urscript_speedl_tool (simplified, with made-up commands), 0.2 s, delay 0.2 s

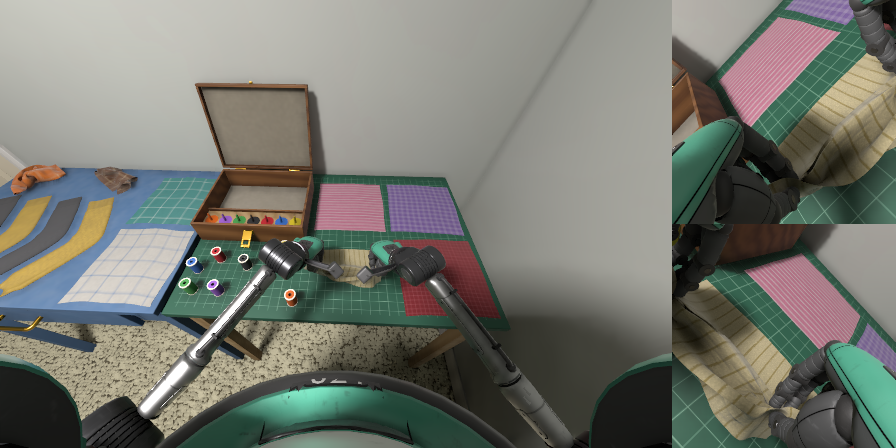R 112 556 303, -3 100 0, -24 0 97, 1, tips 15 40 123, 21 54 125, 4 58 124, -12 52 122, -27 54 109. L -57 555 314, 2 100 -1, -28 0 -96, 3, tips 16 -40 123, 21 -55 125, 4 -60 125, -12 -54 122, -28 -56 110. Base. Head 0 48. Camera 612, 0 76 65, 100 0 0

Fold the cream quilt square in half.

right: speedl(in_tool([-0.008, 0.026, -0.036, 0.00, 0.00, 0.00]), a=5)
right: rq_move(254)
right: set_thumb([0.000, 0.000, 0.000])
right: set_index([0.000, 0.000, 0.000])
right: set_middle([0.000, 0.000, 0.000])
right: set_ring([0.000, 0.000, 0.000])
right: set_little([0.000, 0.000, 0.000])
left: speedl(in_tool([-0.009, -0.022, -0.038, 0.00, 0.00, 0.00]), a=5)
left: rq_move(254)
left: set_thumb([0.000, 0.000, 0.000])
left: set_index([0.000, 0.000, 0.000])
left: set_middle([0.000, 0.000, 0.000])
left: set_ring([0.000, 0.000, 0.000])
left: set_little([0.000, 0.000, 0.000])
set_base([0.000, 0.000, 0.00])
set_head([0.00, 0.00])
